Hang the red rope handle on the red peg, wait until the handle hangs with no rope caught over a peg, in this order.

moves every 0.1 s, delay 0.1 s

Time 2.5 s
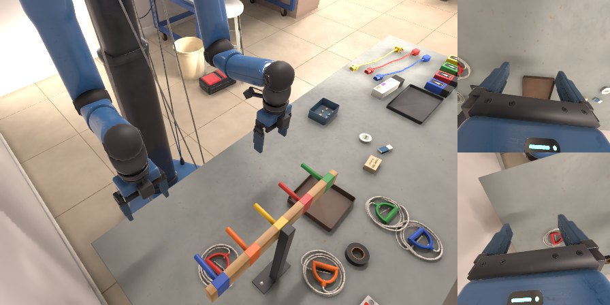C548 R446668356500600500575500566094e403634419 L530668412500600500575500566094e490631478

hold
B501498505
B502491518
B504483534
B506476548
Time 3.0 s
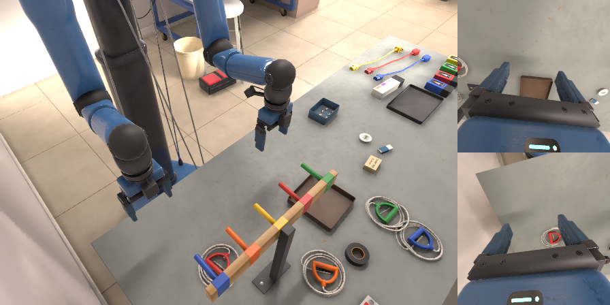C548 R448668356500600500574500568094e404634417 L531668414500600500574500568094e489631478

B508471558
B509468564
B509468565
B509470562
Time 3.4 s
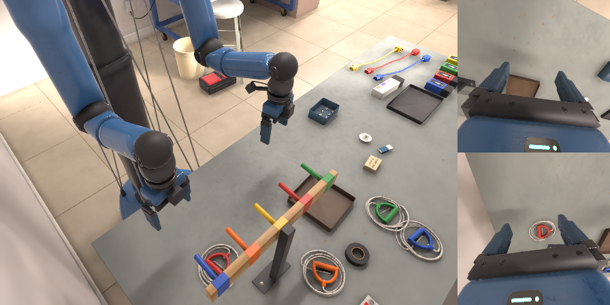C548 R464668351500600500559500581094e408634404 L534668423500600500559500581094e482631479

B507474553
B505480541
B503488525
B501496510
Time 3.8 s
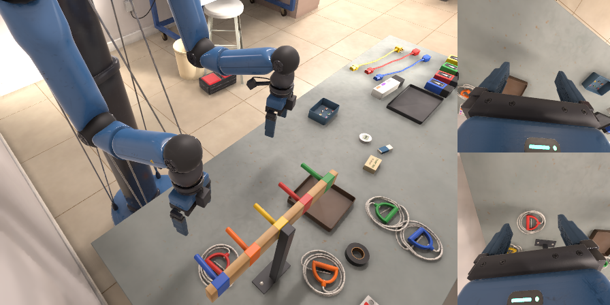C548 R478668349500600500547500588094e414634393 L536668431500600500547500588094e475631479

hold
hold
hold
hold
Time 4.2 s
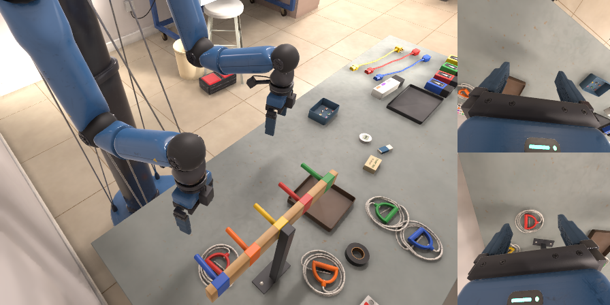C548 R478668350500600500546500589094e415634392 L536668432500600500546500589094e475631479

hold
R494503502501495496500
R487507506502488493500
R480513506506482492500
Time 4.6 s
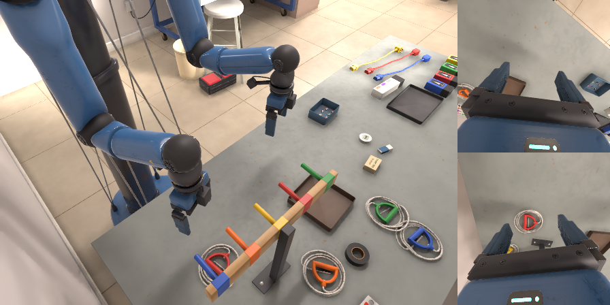C548 R476669350504600501541497591094e413635393 L536668431500600500546500589094e475631479

R476519502509477492500
R483524489508474490500
R494525477507473488500
R503523471506474486500
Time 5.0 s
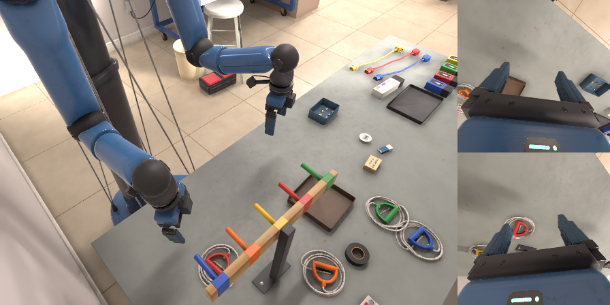C548 R468678348515597516505483598094e406635397 L536668432500600500546500589094e475631479

R509521469505474485500
R513519470504475484500
R516517471503475483500
R518517472501476481500
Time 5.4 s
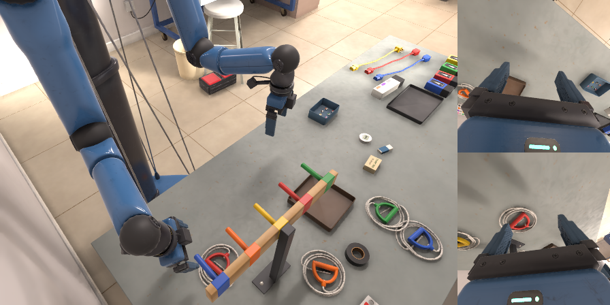C548 R473688335528590533462479590094e413634385 L536668432500600500546500589094e475631479

R519518474500478481500
R518518480500481483500
R516515487500485485500
R511512495499489489500
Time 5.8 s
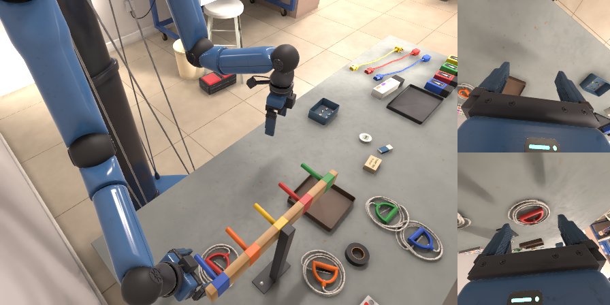C548 R480695325538581544434491574094e421628367 L536668432500600500546500589094e475631479

R507509501499493493500
R504505503500497496500
hold
hold
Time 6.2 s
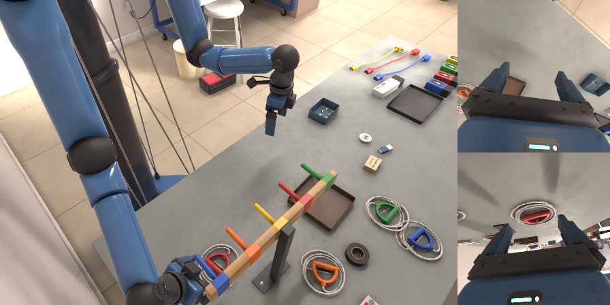C548 R484699324543576549425500566094e424624361 L536668432500600500546500589094e475631479

hold
R506505510500500501487
R512510520500501501500
R513514520
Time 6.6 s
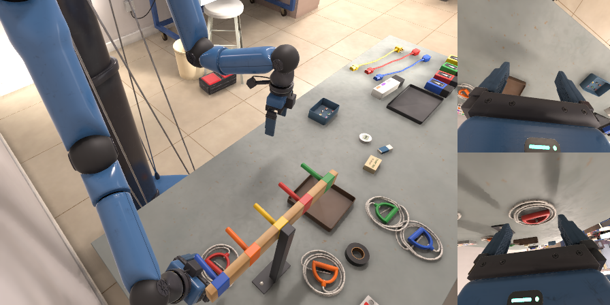C548 R486701327542576549425499566094e424624362 L536668432500600500546500589094e475631479

R510514515
R505514509
R502512503
R500506500
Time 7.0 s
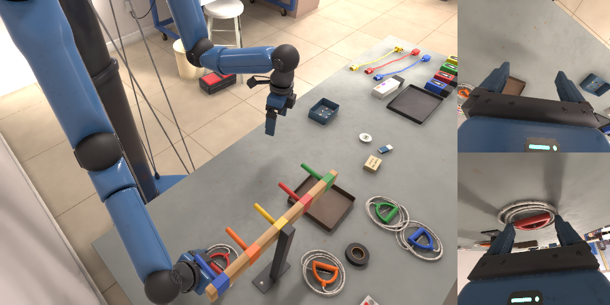C548 R490707333542577548425499567081e426625364 L536668432500600500546500589094e475631479

hold
R500504500500500500490
R500504500500500500490
R500503500499500500490
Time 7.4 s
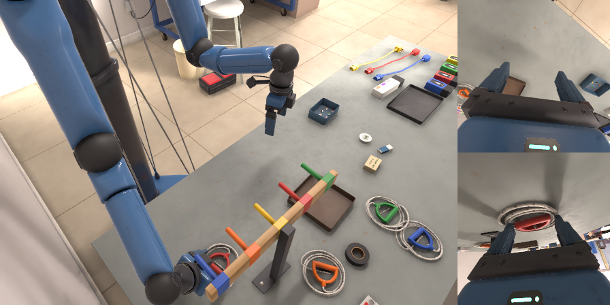C548 R490707333542576550425498567081e427624363 L536668432500600500546500589094e475631479

hold
R500503500499500500490
R500503500499501500490
R500503500499500499490
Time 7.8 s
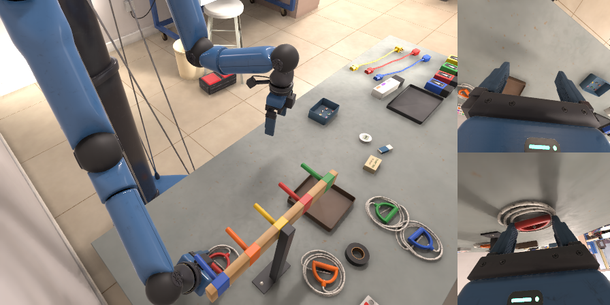C548 R490707333542576549426497567071e427624363 L536668432500600500546500589094e475631479

R500503500499500499490
hold
R500503499499500500490
R500504499499500500490
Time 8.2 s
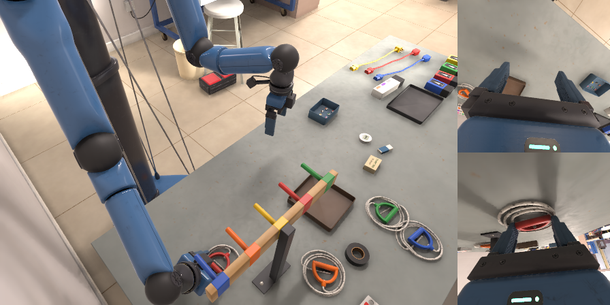C548 R489707333542576549426497567069e427624363 L536668432500600500546500589094e475631479

R501504499499500499490
hold
hold
hold
R497493499
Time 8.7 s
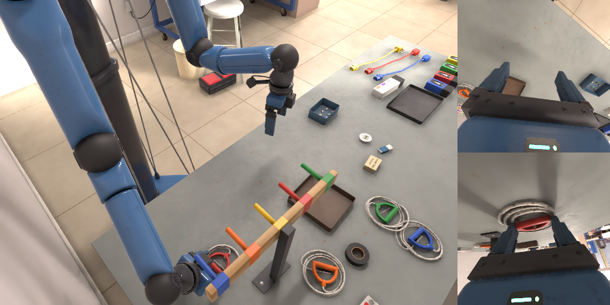C548 R489707333542576550426497567069e427624362 L536668432500600500546500589094e475631479

R492483501
R482479513
R473477527499499500500
R471478536495497498500
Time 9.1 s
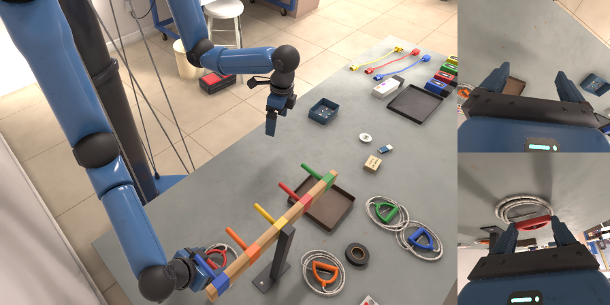C548 R486701335542577548426499567069e421629370 L536668432500600500546500589094e475631479

R475478538490493495500
R484475536484488493500
R494470531479484493500
R504466526477483493500
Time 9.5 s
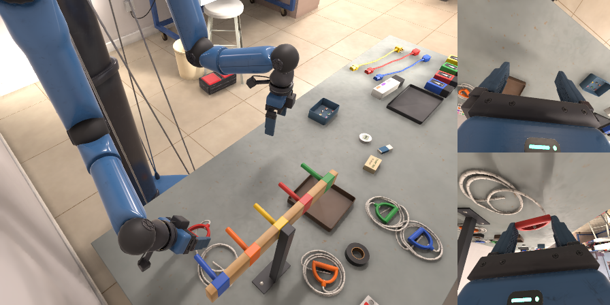C548 R476693348543580542421510561069e408635393 L536668432500600500546500589094e475631479

R513463521477482494500
R520462517477481495500
R524463513477481496500
R527465510477482498500
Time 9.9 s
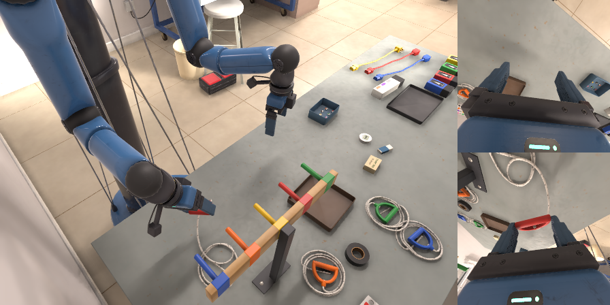C548 R479678359541588523411534530069e400635403 L536668432500600500546500589094e475631479

R530466509477481499500
R532468507477481501500
R533470506477481502500
R535471505478481503500
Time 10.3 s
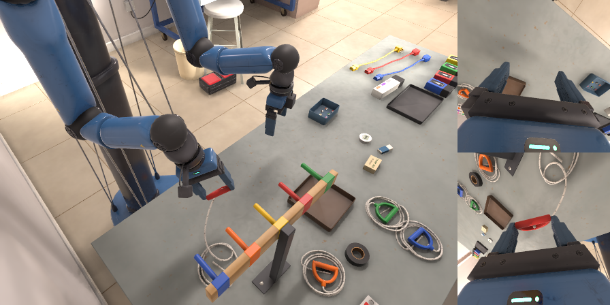C548 R493661364539592499409539485069e405636399 L536668432500600500546500589094e475631479

R536472504478481505500
R537474502478481507500
R537477501479482507500
R534481498484486506500
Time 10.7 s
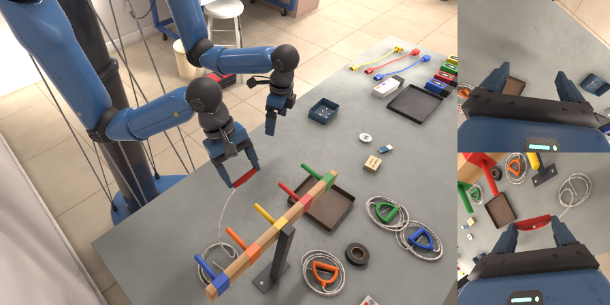C548 R509648365535591479417520448069e421634395 L536668432500600500546500589094e475631479

R529486495489490505500
R521492493493494503500
R514496493496496502500
R507498496
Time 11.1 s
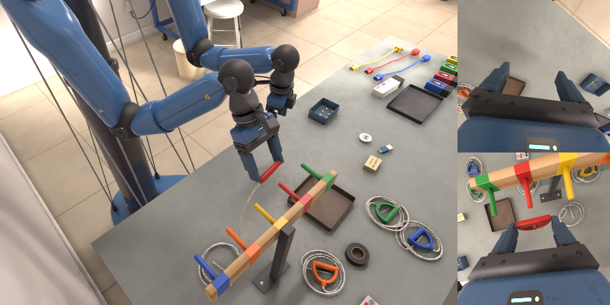C548 R522642363532589467426502433069e435630395 L536668432500600500546500589094e475631479

hold
hold
hold
hold
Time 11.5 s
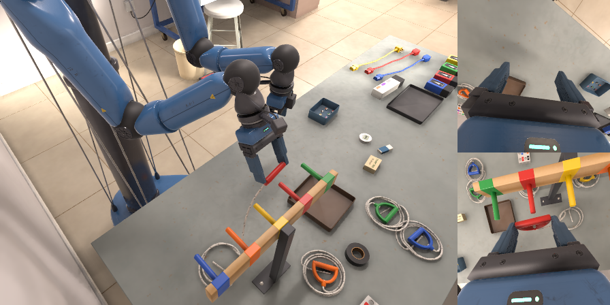C548 R524642362532589466427500431069e437629394 L536668432500600500546500589094e475631479

hold
R500500501
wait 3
R504500493
R510501485
